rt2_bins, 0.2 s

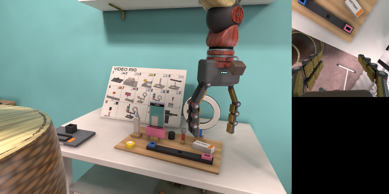R 372 -425 953, 0 -1 -100, 43 -90 0, 92. Camera -148 -388 1142, 94 27 -22, 28 -96 3

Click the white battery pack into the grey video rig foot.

0 155 132 118 128 127 156 145
